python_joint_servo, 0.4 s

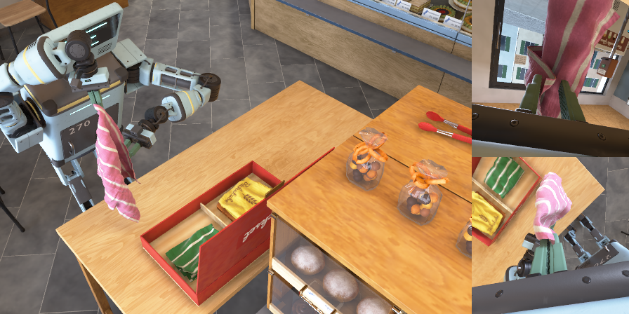R joints 170 15 -104 71 -44 106 92, 431 -79 553, 10 -1 -99, -58 -82 -5, 2. L joints 97 43 -76 131 47 -24 35, 427 -37 310, 30 -94 -17, 95 31 -1, 27. Torso joints 434. Base. Camera 1583 -533 1433, -54 48 -69, 68 73 -2
right.servo_j([2.958, 0.256, -1.813, 1.237, -0.774, 1.855, 1.607])
right.gripper.move(0.002)
left.servo_j([1.684, 0.750, -1.326, 2.278, 0.827, -0.412, 0.612])
left.gripper.move(0.027)
torso.move(0.434)
base.move(0.000, 0.000, 0.000)

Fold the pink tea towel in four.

right.servo_j([2.960, 0.256, -1.813, 1.236, -0.774, 1.855, 1.608])
right.gripper.move(0.000)
left.servo_j([1.671, 0.724, -1.318, 2.272, 0.804, -0.430, 0.624])
